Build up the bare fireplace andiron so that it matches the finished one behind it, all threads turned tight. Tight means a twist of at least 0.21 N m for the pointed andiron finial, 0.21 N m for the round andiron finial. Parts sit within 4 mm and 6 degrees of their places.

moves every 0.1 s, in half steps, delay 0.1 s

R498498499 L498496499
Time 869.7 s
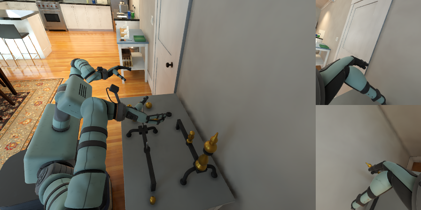C540 R501588350565508576570532436081t513490603i518589604m503590605e463599264 L457606442595530491484523404080t513510603i518411604m503411605e366614478

R497494497 L496494499
R494484498e502492501 L494486498e494484495
R493474497501500498500e499482502 L494474498501500498500e486466492
R493466497e494470498 L493466497e482452488
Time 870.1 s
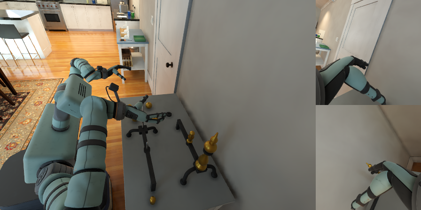C540 R500585350565508576570532436081t513490603i518589604m503590605e462597264 L457603442595530491484523404080t513510603i518411604m503411605e365610477

R493460497e491462498 L493462497e477440484
R495454496e491458498 L494454498e474430481
R497450497e490454500 L496446499e474424479
R498448499e489452501 L497446500500500500500e473422476
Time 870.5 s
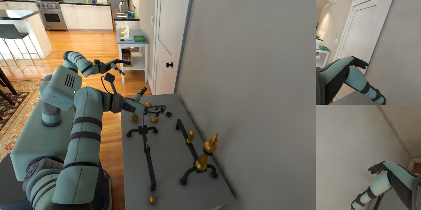C540 R499575349565507576570532437081t513490603i518589604m503590605e460587263 L456593441595529491484524404080t513510603i518411604m503411605e359596474

R498450499e490454500 L498450499e476424476
R498456499501500498500e490456500 L497456497e479428478
R498458499e490456500 L498458499e482430478
R498458499e490458500 L497458500e482430478
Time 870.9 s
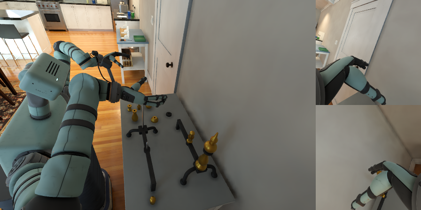C540 R499565349565507576571532437081t513490603i518589604m503590605e457577263 L456582441595529491484524404080t513510603i518411604m503411605e354580469

R498460499e492458501 L497460500e485432477
R498460499e490458500 L497458500e485432477
R498460499e492460501 L498458499e489434478
R498458499e492460501 L497456497e489436478
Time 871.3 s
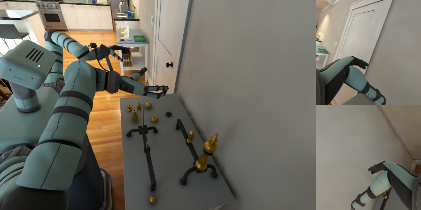C540 R499556349565506576571532437081t513490603i518589604m503590605e454567263 L456574441595529491484523404080t513510603i518411604m503411605e350565464

R498460499e492460501 L498458499e491438480
R498460499e492460501 L498462499e492440481
R498460499e492462501 L498462499e494440482
R500462497e494462501 L497460500e495442483
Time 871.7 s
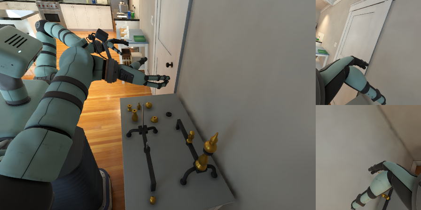C540 R499549349565507576571532437081t513490603i518589604m503590605e453560262 L456566441595529491484523404080t513510603i518411604m503411605e348555460

R498460499e493460502 L497458500e495440481
R498456499e493458502 L498456499e495440481
R501456498499500502500e493460502 L498456499e498442483
R500458500e493458502 L498458499e498444483
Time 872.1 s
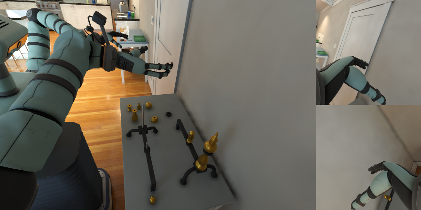C540 R500539349565507576570532437081t513490603i518589604m503590605e450549262 L456556441595529491484524404080t513510603i518411604m503411605e347539456

R498460499e493462502 L500460500e500446484
R498460499e496464502 L500460500e500448487
R500458500e496462502 L498458499e499448486
R500458500e496462502 L498458499e499450486
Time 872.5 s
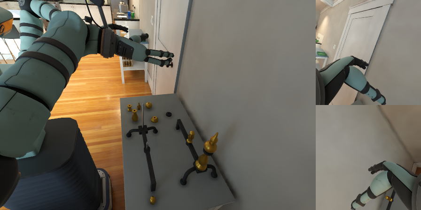C540 R500531350565508576570532437081t513490603i518589604m503590605e449543263 L457549442595529491484524404080t513510603i518411604m503411605e346530453

R498462499e496464502 L498460499e499452489
R498462499e496464502 L498460499e500452490
R498462499e496464502 L500462500e500452490
R498464499e499464502 L500464500499500502500e502454491
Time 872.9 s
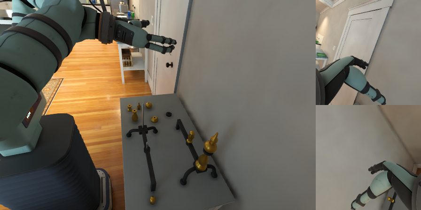C540 R500522350565507576570532437081t513490603i518589604m503590605e448532263 L457540442595529491484524404080t513510603i518411604m503411605e346517450

R500470500e499466502 L498468499e503454493
R500474500e500472500 L497476500e503458493
R498484499e502486501 L497486500e505474494
R498494499499500502500 L500492500
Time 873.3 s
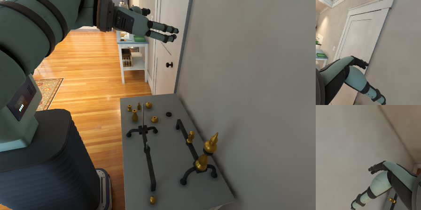C540 R501517350565507576570532437081t513490603i518589604m503590605e448526263 L457535442595530491484523404080t513510603i518411604m503411605e347508449

hold
hold
hold
hold
